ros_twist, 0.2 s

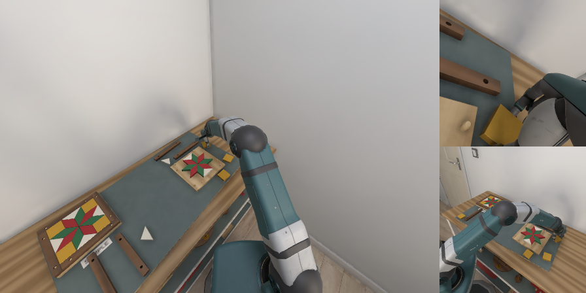R 698 305 26, 1 -1 -100, 91 42 0, 29, tips 15 15 124, 15 76 125, 7 43 69. Base. Camera 21 178 680, 71 4 -71, 6 -100 0

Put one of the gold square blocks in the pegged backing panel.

twist: {linear: {x: -0.002, y: -0.001, z: 0.089}, angular: {x: 0.10, y: 0.06, z: -0.13}}
gripper: {position: 0.015}
thumb: {thumb_x: 0.000, thumb_y: 0.000, thumb_z: 0.000}
index: {index_x: 0.000, index_y: 0.000, index_z: 0.000}
middle: {middle_x: 0.000, middle_y: 0.000, middle_z: 0.000}
cmd_vel: {linear: {x: 0.000, y: 0.000}, angular: {z: 0.00}}
